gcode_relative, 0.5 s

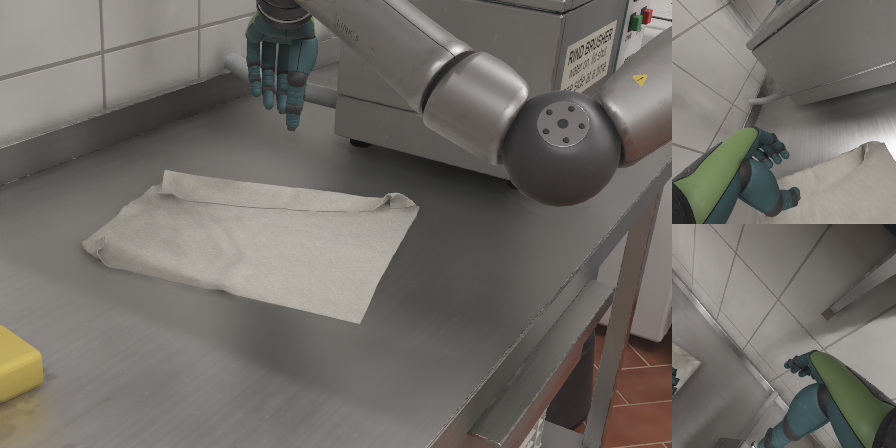R 662 -40 1239, 0 0 -100, 100 2 0, 96, tips 15 -12 123, 21 106 124, 4 106 125, -13 107 122, -28 104 102. L 603 170 981, 1 0 -100, -33 94 0, 42, tips 15 -18 124, 21 -75 125, 4 -75 125, -13 -76 121, -28 -78 109. Camera 288 1147 1313, 23 -88 -42, -96 -28 7

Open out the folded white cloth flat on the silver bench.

T2 G91 G1 X68.5 Y22.2 Z-21.9 A-1.0 B-0.4 C4.0 S41.5
